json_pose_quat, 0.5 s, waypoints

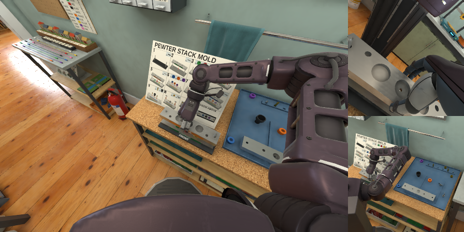R 375 -75 87, 1 1 -100, -85 53 0, 50, tips 13 6 105, 20 69 105, 6 69 105, -9 36 47, -18 35 43. Base. Camera 123 -5 510, 57 -2 -82, -3 -100 0
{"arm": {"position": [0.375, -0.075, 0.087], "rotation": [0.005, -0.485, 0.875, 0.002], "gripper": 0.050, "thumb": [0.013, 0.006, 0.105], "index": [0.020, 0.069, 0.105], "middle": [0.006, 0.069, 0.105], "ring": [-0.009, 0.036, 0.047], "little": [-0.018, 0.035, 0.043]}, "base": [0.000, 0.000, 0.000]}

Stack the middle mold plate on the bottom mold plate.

{"arm": {"position": [0.376, -0.074, 0.076], "rotation": [0.005, -0.484, 0.875, 0.002], "gripper": 0.035, "thumb": [0.014, 0.037, 0.099], "index": [0.019, 0.054, 0.103], "middle": [0.005, 0.052, 0.101]}}
